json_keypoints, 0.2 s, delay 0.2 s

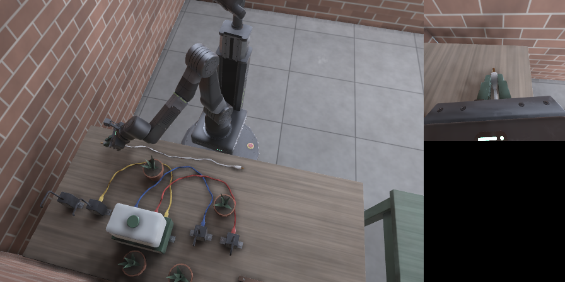R 484 -366 905, 22 -72 -66, -96 -30 0, 13. Base. Camera 860 277 1981, -45 -18 -88, -36 93 0
{"arm": {"points": [457.2, -279.5, 983.9, 499.7, -361.0, 904.9, 468.1, -370.8, 905.0]}, "base": [0.0, 0.0, 0.000]}

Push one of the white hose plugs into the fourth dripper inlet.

{"arm": {"points": [474.9, -294.5, 998.3, 534.5, -362.7, 918.8, 517.7, -374.2, 918.7]}}
